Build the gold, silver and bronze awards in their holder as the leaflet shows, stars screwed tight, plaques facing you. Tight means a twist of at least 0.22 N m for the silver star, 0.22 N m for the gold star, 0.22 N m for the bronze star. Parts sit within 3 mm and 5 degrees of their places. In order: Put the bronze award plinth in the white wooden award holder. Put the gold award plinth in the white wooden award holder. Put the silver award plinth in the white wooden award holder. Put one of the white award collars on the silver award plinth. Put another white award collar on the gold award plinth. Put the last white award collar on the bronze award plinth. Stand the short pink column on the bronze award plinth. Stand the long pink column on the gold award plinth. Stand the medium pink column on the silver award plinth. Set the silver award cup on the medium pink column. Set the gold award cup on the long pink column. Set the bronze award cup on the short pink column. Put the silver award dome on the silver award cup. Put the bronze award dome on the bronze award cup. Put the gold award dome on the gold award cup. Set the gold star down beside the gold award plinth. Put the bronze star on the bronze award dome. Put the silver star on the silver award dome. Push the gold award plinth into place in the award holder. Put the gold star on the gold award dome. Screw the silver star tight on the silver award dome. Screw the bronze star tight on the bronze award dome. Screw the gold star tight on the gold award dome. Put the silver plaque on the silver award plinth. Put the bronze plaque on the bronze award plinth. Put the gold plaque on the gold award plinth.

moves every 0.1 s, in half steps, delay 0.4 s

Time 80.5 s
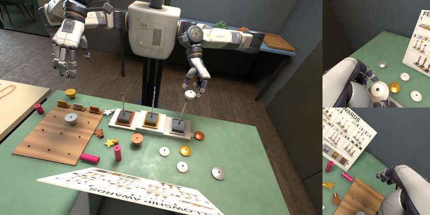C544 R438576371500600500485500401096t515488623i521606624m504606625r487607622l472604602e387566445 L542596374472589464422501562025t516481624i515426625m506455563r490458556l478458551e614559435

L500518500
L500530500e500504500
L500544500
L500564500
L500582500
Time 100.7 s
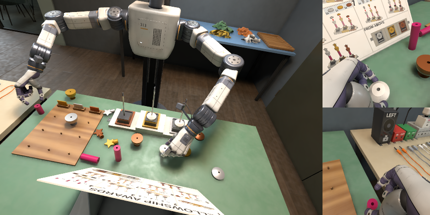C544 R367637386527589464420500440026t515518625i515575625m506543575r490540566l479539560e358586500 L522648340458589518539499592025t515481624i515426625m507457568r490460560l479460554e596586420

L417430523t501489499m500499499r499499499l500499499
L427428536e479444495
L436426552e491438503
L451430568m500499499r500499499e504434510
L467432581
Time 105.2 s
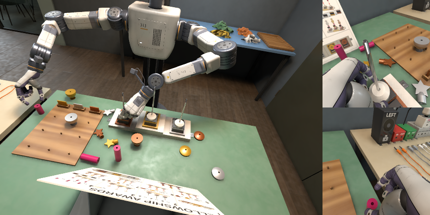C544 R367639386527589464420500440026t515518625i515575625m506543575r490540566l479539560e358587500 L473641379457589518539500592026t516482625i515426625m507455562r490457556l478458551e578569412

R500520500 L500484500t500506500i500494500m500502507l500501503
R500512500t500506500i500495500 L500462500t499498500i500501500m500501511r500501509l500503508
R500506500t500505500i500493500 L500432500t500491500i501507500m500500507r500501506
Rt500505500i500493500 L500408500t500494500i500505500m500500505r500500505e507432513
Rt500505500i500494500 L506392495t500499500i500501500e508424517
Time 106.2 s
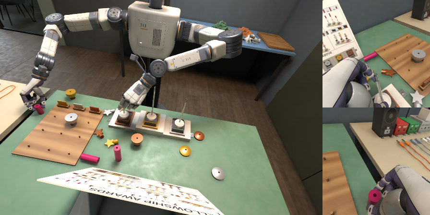C544 R367649386527589464420500440012t515528625i515566626m506543575r490540566l479539560e359590499 L473621379457589518539500592029t515484625i515423625m506457575r490460566l478461559e580557414

Rt501514496m500500497r500500497l501501497 L558518404
R500498500i502489497m500500497r500500497 L537524396499500499500
R500484500t501512497m500500497r500500497l501501498 L500526392
R504468499500498500500m500500497r500500497l500500498 L468526396e418544462
R530454497499488499500 L443524402e391540460
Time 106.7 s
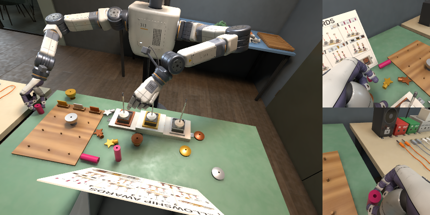C544 R367648386527589464420500440010t515528624i515564625m506543572r490540563l479539557e359590499 L486609363457589518539500592026t515482624i515425626m506457574r490460566l478461559e588553418

R561450495501476499500m500500497r500501497l500500498 L433526409
R588448491500466500500 L438540426
R599448489500462500500m500500497l500501498 L449556443
R601450490500460500500 L471558467
R602450489501460499500m500501498r499501499e502492473 L486546485
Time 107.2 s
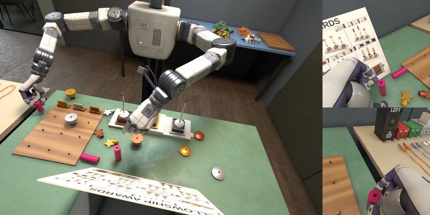C544 R370642386529589465423500436010t515528624i516564626m506544567r490540559l479540554e359588500 L483615339458589519540499592026t515482624i515425626m506457574r490460566l478461559e574565411

R601450490500460500500e505494465 L497524497
R604450490500460500500 L499508501497500500500
R602452489499460499500m500501499r500502499l500501499
R602452489500462497500
R602452489501462499500
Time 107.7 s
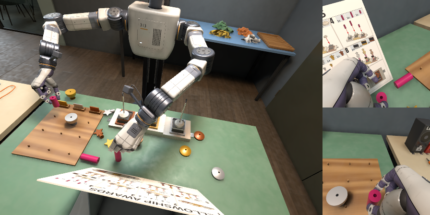C544 R394630383538589476446500416011t515528624i516564626m506544564r490541557l478541551e359587495 L474627329458589519539500592026t515482624i515425626m506457575r490460566l478461559e555577408

R602450489500460500500
R602450489500460500500
R604450487500460500500
R602450489500462500500
R602452489499462499500
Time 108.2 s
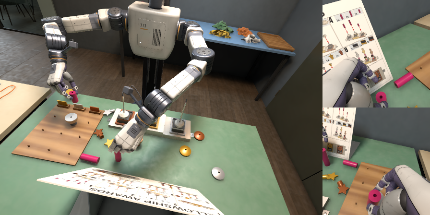C544 R419618381544589490476500403011t515528624i516564626m506545563r490543556l478542551e362588484 L474627329458589518539501592026t515482624i515425626m506457575r490460566l478461559e555577408

R602452489499462499500
R602452489500460500500
R597454489500464500500
R589458490500466500500
R567468492500476500500
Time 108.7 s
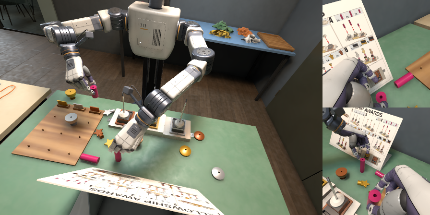C544 R444606379545589504509500400011t515528624i516564626m506545563r490543556l478542551e370588467 L474627329458589518539501592026t515482624i515425626m506457575r490460566l478461559e555577408

R544478494500484500500
R520490498500492500500
hold
hold
hold
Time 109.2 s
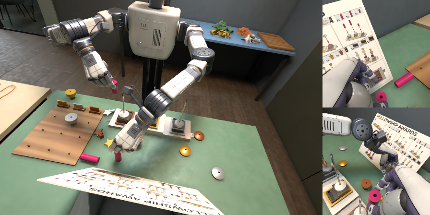C544 R465597377542589516535500406011t515528624i516564626m506545563r490543556l478542551e382585450 L474627329458589518539501592026t515482624i515425626m506457575r490460566l478461559e555577408

hold
R513502505t502512497
R525506509e504496496
R531508512
R525508509500500503500
R517510506
R507512502
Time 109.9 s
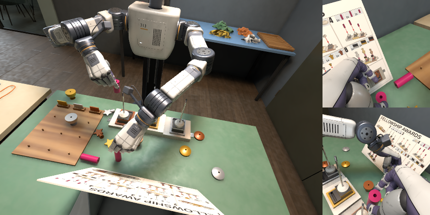C544 R467596377542589517537500407011t515528624i516564626m506545563r490543556l478542551e384584448 L474627329458589518539501592026t515482624i515425626m506457575r490460566l478461559e555577408

R500516500
R499520501
R500528500 L500500500
R500542500
R500564500
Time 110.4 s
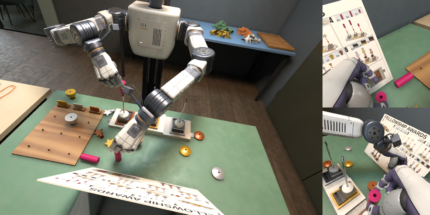C544 R472598379541590517537501407011t516528624i516564626m506545563r490543556l478542551e386584446 L474627329458589518539501592026t515482624i515425626m506457575r490460566l478461559e555577408

R500582500
R500594500
R500592500
R500578500
R500560500
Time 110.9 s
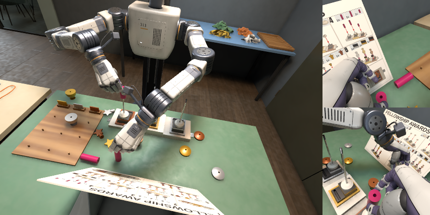C544 R472607379541590517537501407011t516528624i516564626m506545563r490543556l478542551e385589448 L474627329458589518539501592026t515482624i515425626m506457575r490460566l478461559e555577408

R500540500
R500526500
R500512500
hold
hold
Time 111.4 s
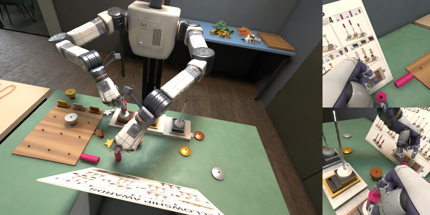C544 R472626379541590517538501407011t516528624i516564626m506545563r490543556l478542551e384598451 L474627329458589518539501592026t515482624i515425626m506457575r490460566l478461559e555577408

Rt501509498i501491498 L500512500
Rt500503499i500497499 L500524500
Rt500499500i500501500 L500540500
Rt500497500i500503500 L500546500
Rt500495500i500505500 L501542501501500499500
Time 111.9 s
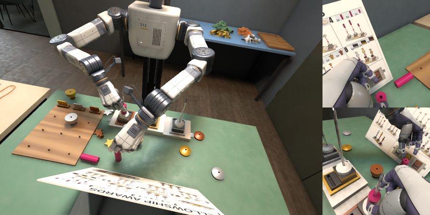C544 R472630379541590517537501407011t516528624i516564626m506545563r490543556l478542551e385599452 L474627329458589518539501592026t515482624i515425626m506457575r490460566l478461559e555577408

R500498500t500491500i500509500m500498504r500498504l500498503 L501532501t500495500i500506499
R500490500t500495500i500506500m500499506r500499503l501497504 L500518500
R500480500m500500506r500498507l500499504 L500512500t500495500i500505500
R500474500m500500506r500500504l500499502 Lt500496500i500504500
R501476501m500500505r500500504l500500502 Lt500496500
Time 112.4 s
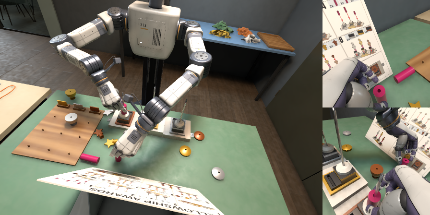C544 R472630379541590517537501407018t516524624i515569626m506545563r490543556l478542551e385599452 L474636329458589518540500592026t515482624i515425626m506457575r490460566l478461559e554582408

R500484500m500499504r500500502 L500500500t500496500i500505500
Rm500500502r500500502l501500502 Lt499496500
Rm500500502 Lt500496500i500504500
Rm500500501r500500502l500500502 Lt500501500
Rr500499501l500500502 Lt500497499i500504499m500500499
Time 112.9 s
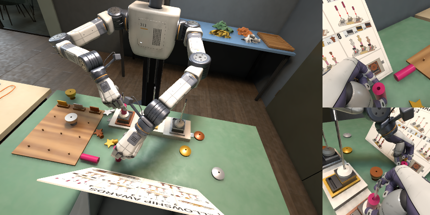C544 R472625379541590517537501407024t516520624i515573626m506544572r490541563l478540556e384597451 L474638329458589518540500592015t515475624i516432625m506457574r490460566l478461559e553584408

Rr500499501 Lt501492498i501508498m500500497r500499498l501499498
Lt501487497i501510497r500500497l501499497
L500498500i501510497m500500497r500500497
L500482500i501511497m500500497r500500497l501500498
L504462504500502500500m500500497r500500497l501500498
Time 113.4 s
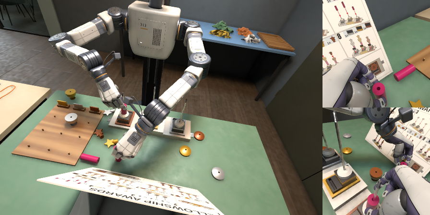C544 R472625379541590517537501407023t516520624i515573626m506544574r490541566l478540559e384597451 L474638329458589518540500592012t515473624i516436625m506457574r490460566l478461559e553584408

L516438517500510500500m500500497r500500497l500500498e538456500
L532422536500520500500m500500497r500500497l500500498e564452500
Re497498500 L542410548500528500500e575454506
R501500501 L547410555500532500500m500500497r500499497l500499498e576466511
L548406557500534500500e568464513
